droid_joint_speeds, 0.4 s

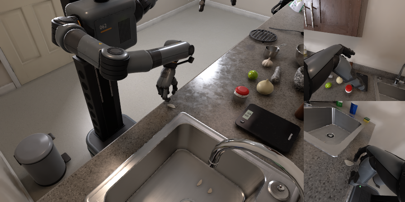R joints 87 22 -84 92 -109 111 -4, 444 27 945, 25 7 -97, 8 -100 -6, 18, tips 17 22 108, 26 71 109, 6 44 75, -13 40 67. L joints -45 101 83 128 -106 55 -81, 484 214 1328, 65 -48 -59, -74 -57 -35, 96, tips 17 13 122, 29 -106 123, 6 -107 125, -18 -107 121. Torso joints 671. Camera 859 -559 1610, -48 53 -70, 74 68 0

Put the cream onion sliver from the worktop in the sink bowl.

[0.14, -0.02, -0.35, -0.20, 0.21, -0.32, 0.10, 0.81, 0.000, 0.000, 0.000, 0.000, 0.000, 0.000, 0.000, 0.000, 0.000, 0.000, 0.000, 0.000, 0.00, -0.01, 0.00, 0.01, 0.00, 0.00, 0.00, 0.00, 0.000, 0.000, 0.000, 0.000, 0.000, 0.000, 0.000, 0.000, 0.000, 0.000, 0.000, 0.000, 0.002]
